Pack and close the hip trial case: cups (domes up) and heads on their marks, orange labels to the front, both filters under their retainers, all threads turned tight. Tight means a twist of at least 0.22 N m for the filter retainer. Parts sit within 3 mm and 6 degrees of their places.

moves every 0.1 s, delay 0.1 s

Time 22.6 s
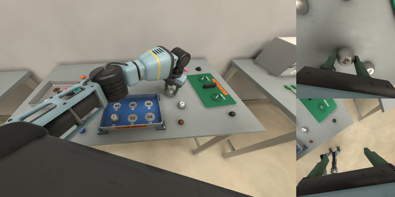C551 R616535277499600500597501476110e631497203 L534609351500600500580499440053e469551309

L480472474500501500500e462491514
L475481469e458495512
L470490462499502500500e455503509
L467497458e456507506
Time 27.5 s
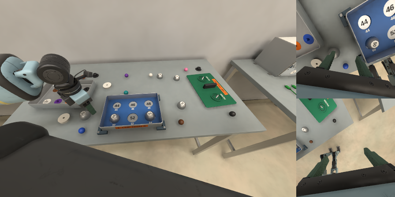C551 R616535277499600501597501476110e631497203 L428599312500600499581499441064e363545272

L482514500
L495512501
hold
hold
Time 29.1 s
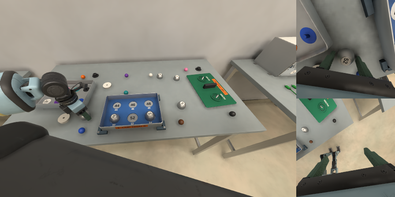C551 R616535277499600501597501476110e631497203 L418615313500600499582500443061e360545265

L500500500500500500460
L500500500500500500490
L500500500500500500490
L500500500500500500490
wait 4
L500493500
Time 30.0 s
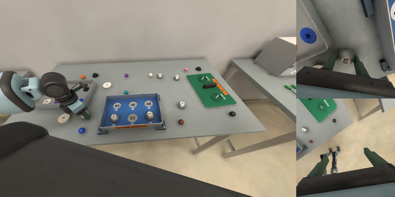C551 R616535277499600501597501476110e631497203 L418615313500600499582500443051e360545265

L501483500
L505469499
L511458498
L526459498500499500500e509498520
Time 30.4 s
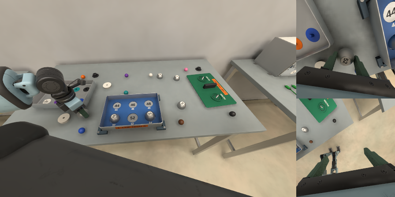C551 R616535277499600500597501476110e631497203 L419608313500600499582500443051e359544265

L542469498499498500500
L553481499500498500500
L557493498500498500500
L559499497500497499500
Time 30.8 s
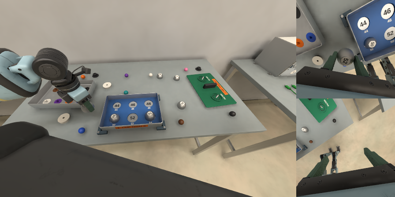C551 R616534277499600500597501476110e631497203 L435594312500600499583500444051e366545278

L559500497500497499500e543509545
L558500497e548507542
L558500497500498500500e551508538
L554503498500497500500e550507531
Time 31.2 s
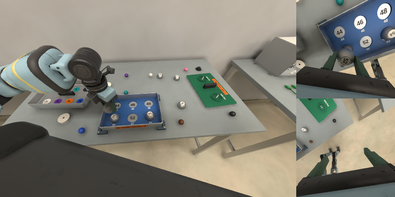C551 R616534277499600500597501476110e631497203 L460593311500600499585500447051e385549298

L547506498e544506523
L530511498500499499500e527507512
L512513499
L502509500
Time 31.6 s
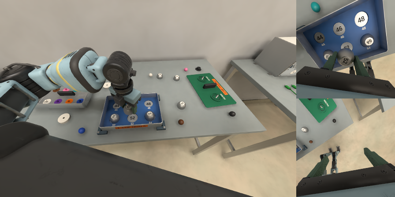C551 R616535277499600500597501476110e630497203 L480596310500600499587500450051e403553309

hold
hold
L500500500
L500501500
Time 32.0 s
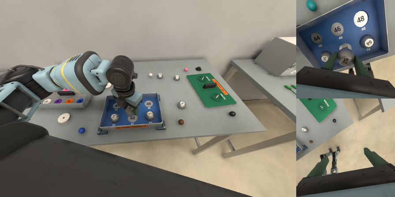C551 R616535277499600501597501476110e631497203 L481599310500600499587499450051e404554309

L500508500
L500516500
L500526500
L500532500
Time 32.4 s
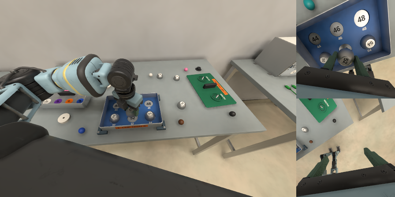C551 R616535277499600501597501476110e631497203 L481602310500600499587499450051e404556308

L499527500
L499516500
L500507500
hold
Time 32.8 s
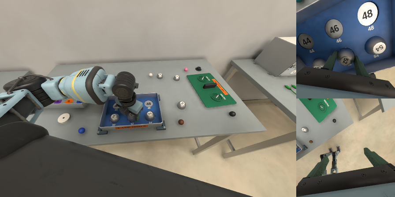C551 R616535277499600501597501476110e631497203 L480613310500600499587499450051e403561307

hold
L500500500500500500510
L500500500500500500508
hold
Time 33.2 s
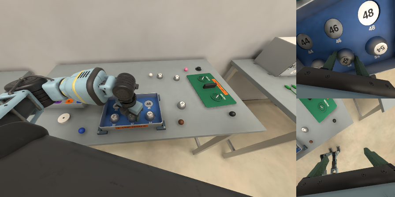C551 R616535277499600501597501476110e631497203 L480614310500600499587499450059e403562307

hold
L500499500
L500494500
L500486500
L500475500
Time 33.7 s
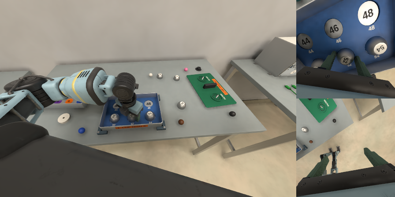C551 R616535277499600500597501476110e631497203 L481613310500600499587499450059e403561307

L500468500
L500473500e502484504
L500482500
L500491500
